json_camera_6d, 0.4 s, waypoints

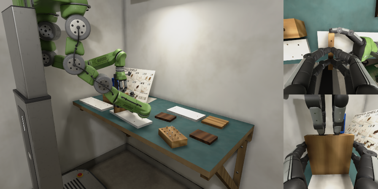R -141 40 1296, -62 -23 75, 78 -18 60, 113, tips 20 -67 148, 18 62 148, -18 62 148, -18 -67 147. L -148 -16 1284, 0 96 28, 63 21 -75, 0, tips 18 5 146, 18 -6 146, -18 -5 146, -18 6 146. Base. Camera 503, 0 -96 -28
{"right": {"position": [-0.141, 0.040, 1.296], "rotation": [0.004, -0.957, -0.289, 0.783, -0.177, 0.596], "gripper": 0.113, "thumb": [0.020, -0.067, 0.148], "index": [0.018, 0.062, 0.148], "middle": [-0.018, 0.062, 0.148], "ring": [-0.018, -0.067, 0.147]}, "left": {"position": [-0.148, -0.016, 1.284], "rotation": [0.778, -0.176, 0.603, 0.628, 0.212, -0.749], "gripper": 0.000, "thumb": [0.018, 0.005, 0.146], "index": [0.018, -0.006, 0.146], "middle": [-0.018, -0.005, 0.146], "ring": [-0.018, 0.006, 0.146]}, "base": [0.000, 0.000, 0.000]}

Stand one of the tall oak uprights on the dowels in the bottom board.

{"right": {"position": [-0.140, 0.040, 1.296], "rotation": [0.007, -0.959, -0.282, 0.782, -0.171, 0.599], "gripper": 0.118, "thumb": [0.020, -0.070, 0.147], "index": [0.018, 0.065, 0.148], "middle": [-0.018, 0.065, 0.148], "ring": [-0.018, -0.070, 0.146]}, "left": {"position": [-0.147, -0.023, 1.282], "rotation": [0.777, -0.171, 0.606, 0.630, 0.217, -0.746], "gripper": 0.015, "thumb": [0.018, 0.016, 0.146], "index": [0.018, -0.016, 0.146], "middle": [-0.018, -0.016, 0.146], "ring": [-0.018, 0.015, 0.146]}, "base": [0.000, 0.000, 0.000]}
